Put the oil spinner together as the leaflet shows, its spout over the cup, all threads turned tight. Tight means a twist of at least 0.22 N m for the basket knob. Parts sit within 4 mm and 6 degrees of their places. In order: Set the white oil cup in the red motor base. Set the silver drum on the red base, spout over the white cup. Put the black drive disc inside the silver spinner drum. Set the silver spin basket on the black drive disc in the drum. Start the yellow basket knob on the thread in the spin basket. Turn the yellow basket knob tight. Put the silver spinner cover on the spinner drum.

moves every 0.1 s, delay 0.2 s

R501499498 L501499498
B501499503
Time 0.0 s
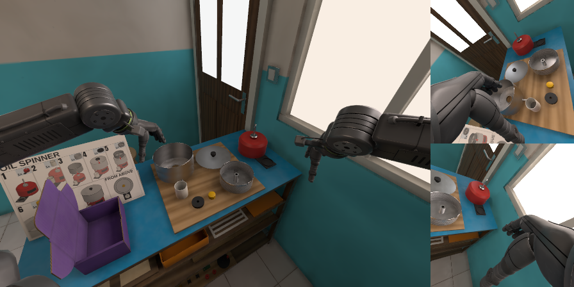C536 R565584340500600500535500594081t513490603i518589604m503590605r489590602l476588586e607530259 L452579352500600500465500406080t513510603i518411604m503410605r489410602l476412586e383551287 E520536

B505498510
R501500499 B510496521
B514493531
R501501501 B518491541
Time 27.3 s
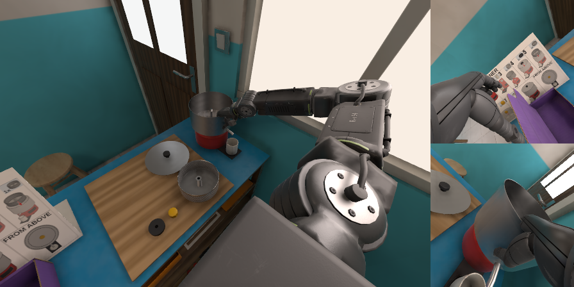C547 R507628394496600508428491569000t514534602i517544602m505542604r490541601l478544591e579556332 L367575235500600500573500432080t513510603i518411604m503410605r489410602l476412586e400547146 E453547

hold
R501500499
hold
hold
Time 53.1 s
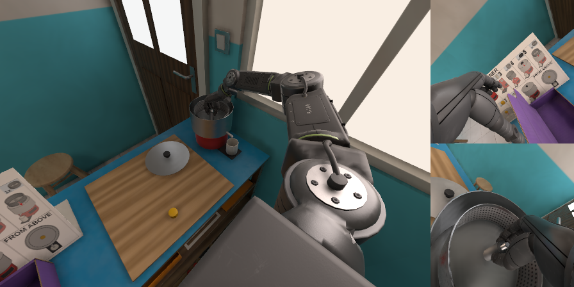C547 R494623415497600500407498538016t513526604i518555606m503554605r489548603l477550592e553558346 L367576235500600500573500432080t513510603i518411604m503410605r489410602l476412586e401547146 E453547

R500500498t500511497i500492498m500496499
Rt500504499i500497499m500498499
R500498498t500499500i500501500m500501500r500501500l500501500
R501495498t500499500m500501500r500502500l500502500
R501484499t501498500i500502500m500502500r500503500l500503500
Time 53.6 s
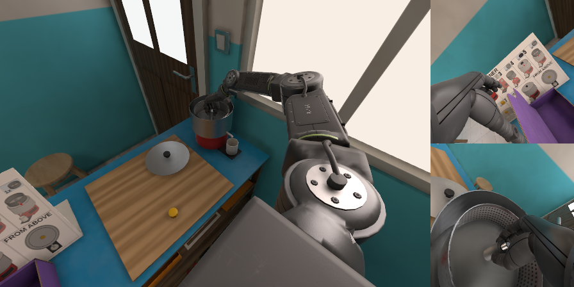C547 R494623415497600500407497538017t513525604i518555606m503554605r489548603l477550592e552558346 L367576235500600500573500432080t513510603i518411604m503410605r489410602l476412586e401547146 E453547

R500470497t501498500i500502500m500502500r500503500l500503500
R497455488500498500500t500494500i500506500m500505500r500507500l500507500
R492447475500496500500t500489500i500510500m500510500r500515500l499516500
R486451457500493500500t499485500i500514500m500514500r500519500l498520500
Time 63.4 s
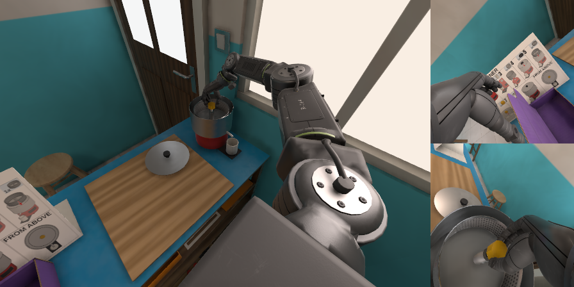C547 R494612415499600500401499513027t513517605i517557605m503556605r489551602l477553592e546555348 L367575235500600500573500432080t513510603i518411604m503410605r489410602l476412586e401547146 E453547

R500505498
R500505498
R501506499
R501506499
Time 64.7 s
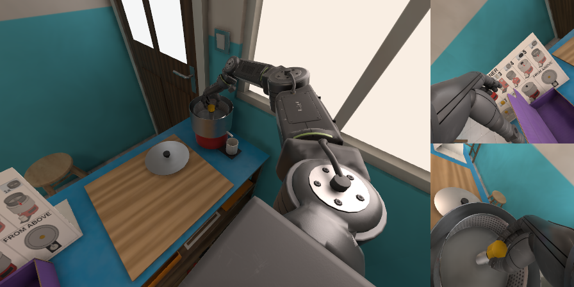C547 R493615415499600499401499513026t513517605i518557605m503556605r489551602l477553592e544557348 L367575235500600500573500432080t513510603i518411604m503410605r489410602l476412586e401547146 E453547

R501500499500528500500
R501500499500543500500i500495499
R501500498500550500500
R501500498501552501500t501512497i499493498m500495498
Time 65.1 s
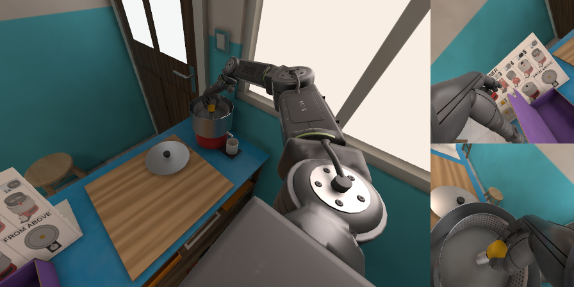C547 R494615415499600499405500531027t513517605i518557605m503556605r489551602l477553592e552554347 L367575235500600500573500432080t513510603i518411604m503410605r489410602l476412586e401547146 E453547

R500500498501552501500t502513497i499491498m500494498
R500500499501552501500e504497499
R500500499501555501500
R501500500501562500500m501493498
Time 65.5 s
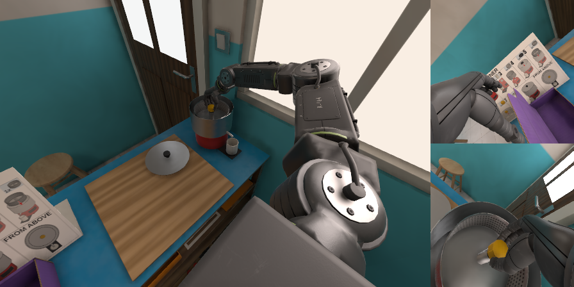C547 R494615415499600499441500580026t512519604i518558605m503557605r489551602l477553592e558550345 L367575235500600500573500432080t513510603i518411604m503410605r489410602l476412586e401547146 E453547

R501499500501568499500
R501500500501572499500e449497512
R501500499502573499500
R502501498501574498500e424493507
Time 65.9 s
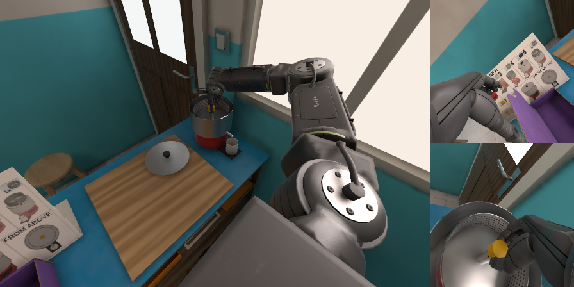C546 R493615415498600500510500600026t513518604i518557605m503557605r489551602l477553592e548550348 L367575235500600500573500432080t513510603i518411604m503410605r489410602l476412586e400547147 E453547

R502501498500568498500e415487501
R501499499500547498500e433487496
R500497499501524499500
R500498499
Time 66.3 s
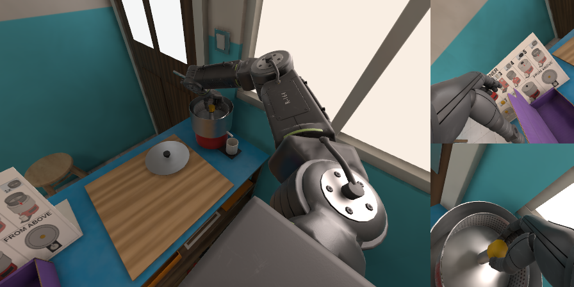C546 R494616416499600501580500560026t514518604i518557605m503555605r489551602l477553592e524546349 L367576235500600500573500432080t513510603i518411604m503410605r489410602l476412586e401547147 E453547

hold
hold
Rt502508499i499494498m500496498
R500499499499498500500t501504499i500497499m500498499
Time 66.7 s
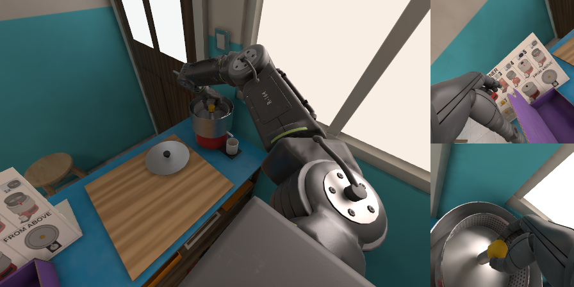C547 R494615415500600502587499549026t512518604i518557606m503556605r489551602l477553592e521546348 L367575235500600500573500432080t513510603i518411604m503410605r489410602l476412586e401547146 E453547

R499499499498493500500t499500500i501500500m501500500
R499498499498480500500t500499500i500501500m500501500r500501500l500501500
R500499498498466500500t500498500i500501500m500501500r500502500l500502500
R500500498499453500500t500497500i499501500m500502500r500503500l500503500e551499501
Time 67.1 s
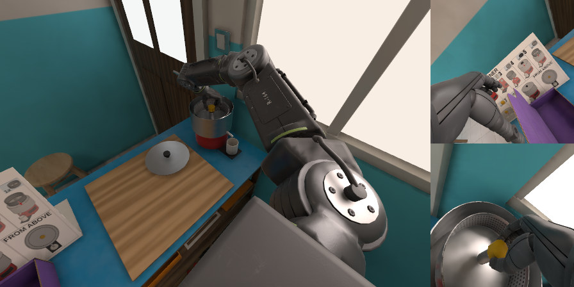C547 R494615415500600501584499554028t512517604i518559606m503557606r489551602l477553592e523545349 L367575235500600500573500432080t513510603i518411604m503410605r489410602l476412586e401547146 E453547

R500500498499444500500t500496500i500503500m500503500r500504500l500504500e561510499
R500499499500439501500t500496500i500507499m500508499r500510500l500511500e565518495
R500498499501438501500t500498500m501508499r500511500l500511500
R501498499501438501500i500503499m500505499r500510500l500509500
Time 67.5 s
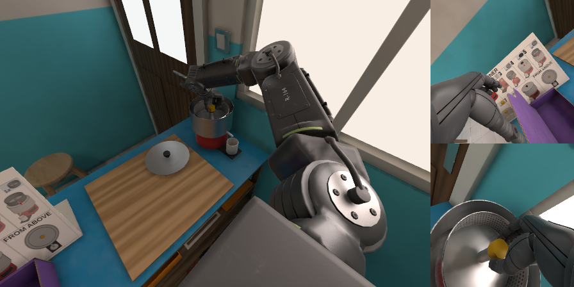C547 R494615415501600499543501590035t512514604i518562606m503561606r489554602l477556592e542546349 L367575235500600500573500432080t513510603i518411604m503410605r489410602l476412586e401547147 E453547

R501498498500438501500m500501500
R502499498500440501500i500499500m500498500
R502499499500443501500
R503499501500445502500
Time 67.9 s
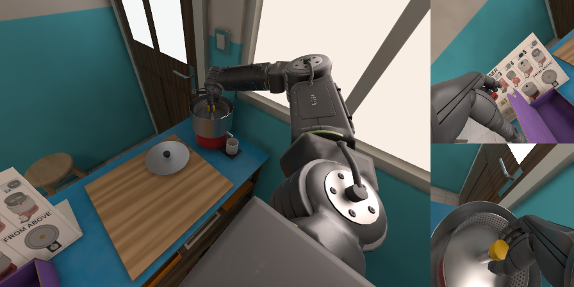C546 R493615415501600499470501595041t512513604i518566605m503567605r489565602l477567592e556550345 L367575235500600500573500432080t513510603i518411604m503410605r489410602l476412586e400547147 E453547

R502500501500446502500
R501499500500445502500
R500499500500442502500
R500498499501448502500
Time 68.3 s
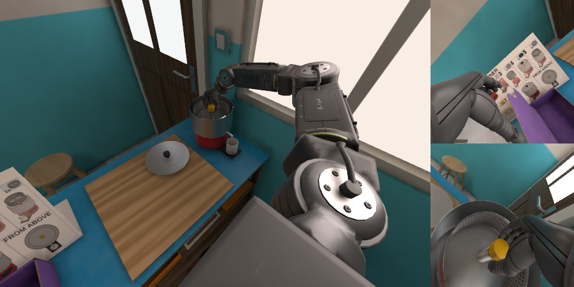C547 R494615415502600499418502557040t512513604i518566605m503565605r489566602l477567592e555554346 L367575235500600500573500432080t513510603i518411604m503410605r489410602l476412586e400547147 E453547

R499499498501466502500
R499499497501484502500
Rt501501500
R501499498500499500500
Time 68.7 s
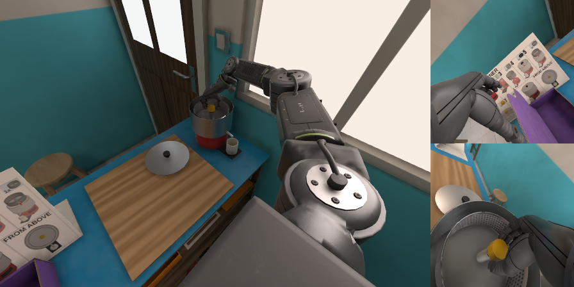C547 R494615415500600500400500507040t512513604i518566605m503565605r489566602l477567592e544559348 L367575235500600500573500432080t513510603i518411604m503410605r489410602l476412586e401547146 E453547

hold
hold
R500499499500502500500t500502500i500498500m500498500r500498500l500498500
R501499499500504500500t500505500i500496500m500496500r500495500l500495500e504494499
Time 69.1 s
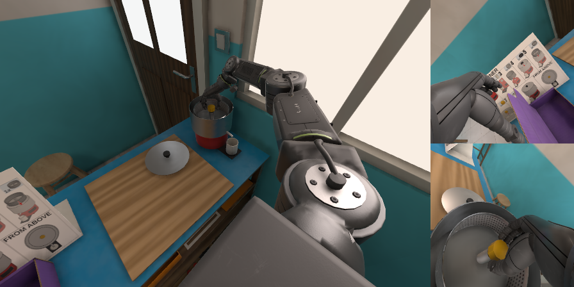C547 R494615415500600500400500505040t513513604i518566605m503565605r489566602l477567592e542559348 L367575235500600500573500432080t513510603i518411604m503410605r489410602l476412586e400547146 E453547

R501499498500505500500i500496500m500496500e506494499
R501499498500506500500t500504500i500496500m500496500r500495500l500495500
R501499498500507500500t500499500i500496500m500496500r500495500l500495500
R500499499500510500500m500496500r500495500l500495500
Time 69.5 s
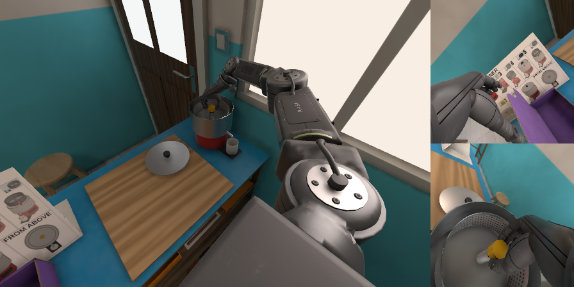C547 R494615415500600500400500509032t513517604i518562605m503561605r489561602l477563592e545557348 L367575235500600500573500432080t513510603i518411604m503410605r489410602l476412586e401547146 E453547

R500499499500523499500i500497500m500501500r500495500l500495500
R501499499500538499500i500497500m500501500r500495500l500495500
R501499499501548500500t500501500i500501500m500500501r500498500l500499500
R501499498501553501500t500507500i499499500m500498500
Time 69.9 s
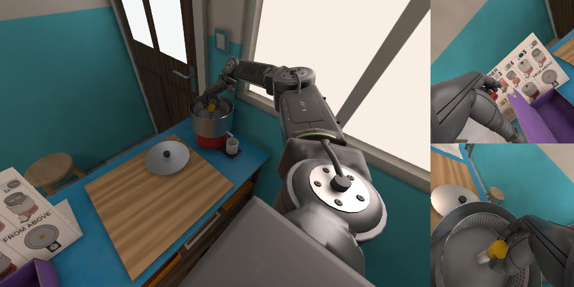C547 R494615415501600499404501527031t513516604i518559605m503559605r489556602l477557592e552555347 L367575235500600500573500432080t513510603i518411604m503410605r489410602l476412586e401547146 E453547

R500499499501554501500t501512498i499495499m500496499l500501500
R500500499501556501500t501515497i499492499m500494498
R500499500501557501500t501511497e493499503
R501499501502562501500t501512497i499490498m500492498r500498500l500498500
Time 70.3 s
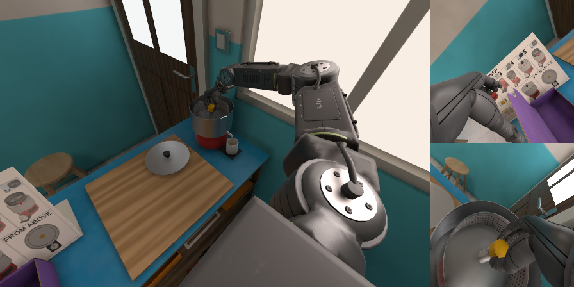C546 R494615415501600499438502578027t513521604i518560605m503560606r489554602l477556592e557550345 L367575235500600500573500432080t513510603i518411604m503410605r489410602l476412586e401547147 E453547

R501499501501567500500t501511497
R502499501501571499500e449495512
R502499500501573499500
R502500499501573499500e428495507
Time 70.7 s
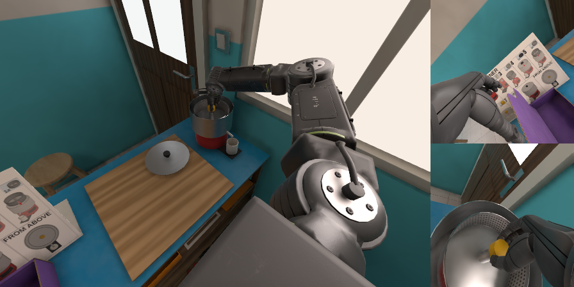C547 R493615415500600499507501600026t514521604i518559605m503559605r489553602l477555592e548550348 L367575235500600500573500432080t513510603i518411604m503410605r489410602l476412586e401547146 E453547

R502501497500570499500e415489501
R502498498501550499500t499513497i500492498m501495499e430488497
R501497499501527499500
Rt496512497
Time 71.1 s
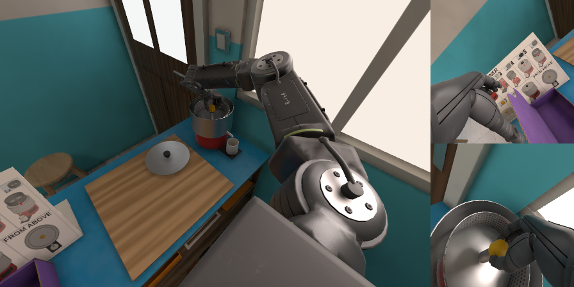C547 R494616415500600499579501561025t516521604i518559605m503558605r489552602l477554592e524547349 L367575235500600500573500432080t513510603i518411604m503410605r489410602l476412586e401547146 E453547

hold
hold
hold
R501499498500500500500
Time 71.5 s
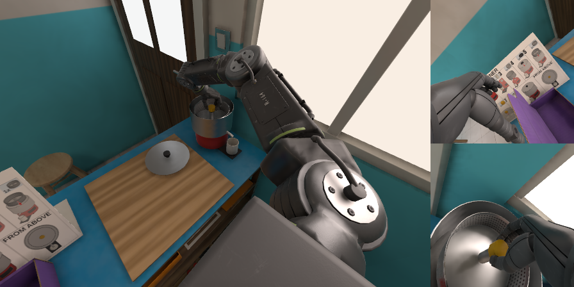C547 R494615415500600500587500549026t514521604i519558605m504559606r489552602l477554592e520546348 L367575235500600500573500432080t513510603i518411604m503410605r489410602l476412586e401547146 E453547

hold
hold
hold
R501499498500496501500t499508498i499495499m500496499
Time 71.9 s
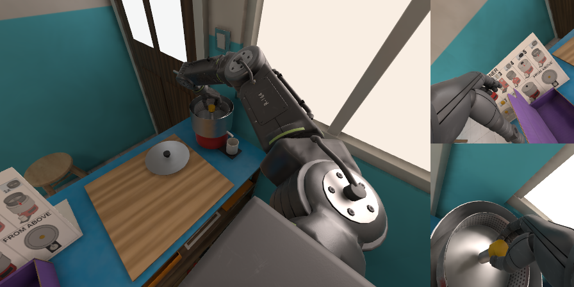C547 R494615415501600500588499548026t513521604i519558605m504559606r489552602l477554592e520546348 L367575235500600500573500432080t513510603i518411604m503410605r489410602l476412586e401547146 E453547

R501498497500491501500t500502500i500499500m500499500
R502498498500479501500t500499500i500501500m500501500r500501500l500501500
R501499498499466500500t499499500i500501500m500502500r500502500l500502500
R501500497499452500500t499498500i500502500m500503500r500503500l500503500e554501501
R500501497499443501500t499498500i500503500m500503500r500503500l500503500e565513499
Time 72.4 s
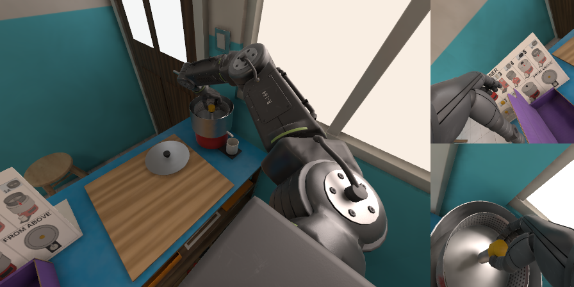C547 R494615415500600500580499560028t515519604i519560605m504560606r489553602l477555592e526543348 L367575235500600500573500432080t513510603i518411604m503410605r489410602l476412586e401547146 E453547

R500499499500438502500t499495500i500505500m500506500r500508500l500508500
R501497500500436502500t499496500i499505499m500504499r500511500l500511500
R500498499501436501500i499503500l500509500
R500498498501436501500i499501500m500500499
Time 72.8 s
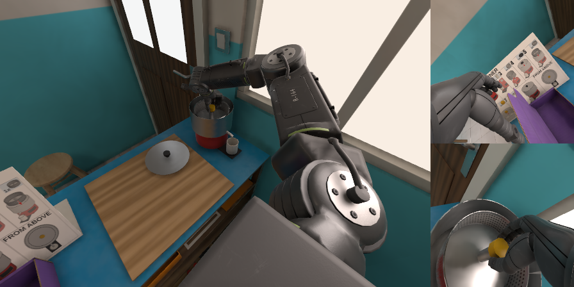C547 R494615415501600499527501596036t514515604i519564606m503565606r489559602l477561592e547547348 L367575235500600500573500432080t513510603i518411604m503410605r489410602l476412586e400547146 E453547

R500498498501439501500
R501498499501441502500i500499500
R501497500501444502500
R502497501501445502500
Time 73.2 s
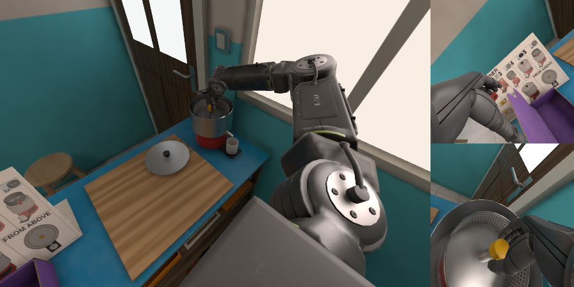C546 R494615414502600499455502589040t513514604i518566605m504566605r489566602l477568592e557550345 L367575235500600500573500432080t513510603i518411604m503410605r489410602l476412586e400547147 E453547

R501497501501444502500
R500497501500441502500
R499497499500448503500
R498498498501466503500
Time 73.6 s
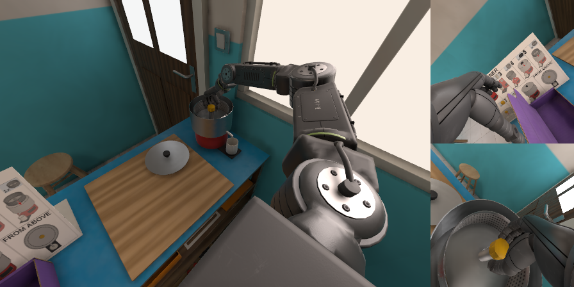C547 R494615415503600499410503543040t513514604i518566605m504566605r489566602l477568592e551555347 L367575235500600500573500432080t513510603i518411604m503410605r489410602l476412586e400547147 E453547

R499499497501484502500
R501499498
hold
hold
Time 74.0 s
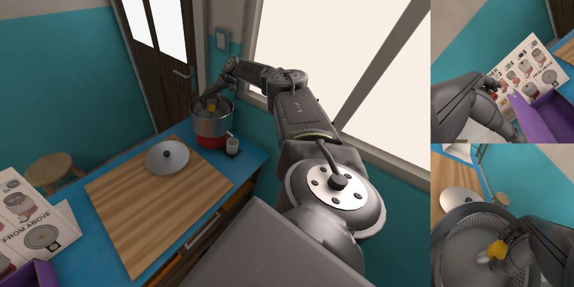C547 R494615415500600500400500505039t513514604i518566605m504566605r489566602l477568592e543558348 L367575235500600500573500432080t513510603i518411604m503410605r489410602l476412586e401547146 E453547

R500499499500502500500t500502500i500498500m500498500r500497500l500499500
R500499499500504500500t500505500i500495500m500495500r500495500l500496500
R501499499500505500500i500495500r500495500
R501499499500506500500t500504500i500495500m500495500r500495500l500496500
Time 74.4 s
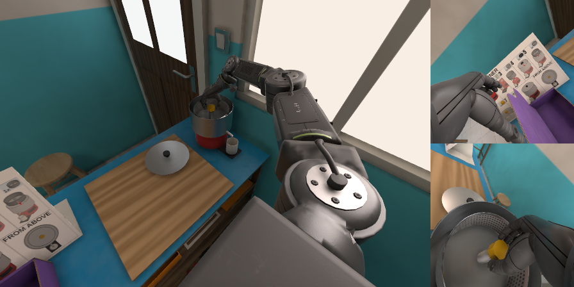C547 R494615415500600500400500506038t513514604i518565605m504565605r489565602l477567592e543558348 L367575235500600500573500432080t513510603i518411604m503410605r489410602l476412586e401547146 E453547

R501499498500507500500t499499500i500495500m500495500r500495500l500496500
R500499498500510500500i500495500r500495500l500496500e510493499
R501499499500523500500i500499500m500498500r500495500l500496500
R502499499500538499500t500506499i500498499l500494500
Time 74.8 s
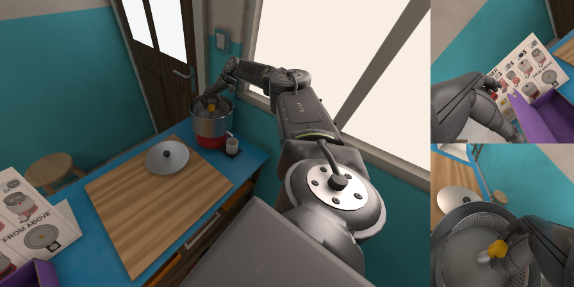C547 R494615415500600500401500513030t513517604i518559606m504559605r489558602l477562592e547557348 L367575235500600500573500432080t513510603i518411604m503410605r489410602l476412586e400547146 E453547

R502500499501549500500t501512498i499495498m500498499
R501499499501553501500t501516497i499492498m500497499
R501500499501554501500t501513497m500495498
R500499499501555501500i499490498m500494498r500499500e503496500
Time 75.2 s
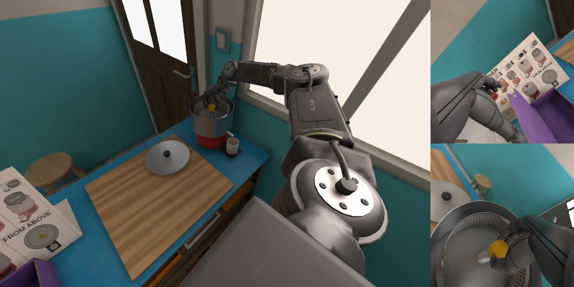C546 R494615415502600499416502555027t513520604i518559605m503559605r489554602l477556592e557552345 L367575235500600500573500432080t513510603i518411604m503410605r489410602l476412586e401547147 E453547

R500499500501557501500m500493498
R501499500502562500500t501510498
R501499500502567500500
R502499500502571499500e450496512
